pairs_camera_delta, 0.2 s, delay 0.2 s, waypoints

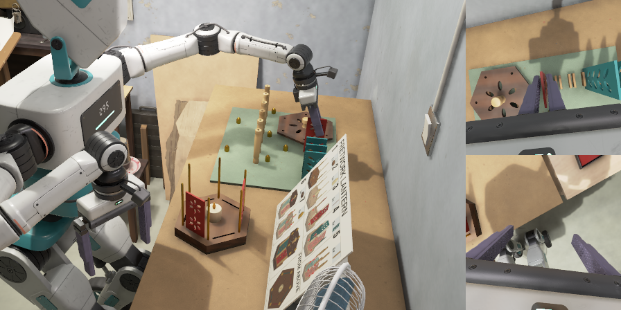R -242 206 1103, -4 83 56, -71 37 -59, 128. L 272 -79 1638, 31 78 54, -15 60 -79, 15. Base. Camera 948, 4 -83 -56

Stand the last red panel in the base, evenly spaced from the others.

R: position x=+0 y=+0 z=+1 | L: position x=+0 y=+22 z=+16 rotation rx=-0.3 ry=-0.2 rz=+0.2 | base forward=+0 left=+0 turn_left=+0.0
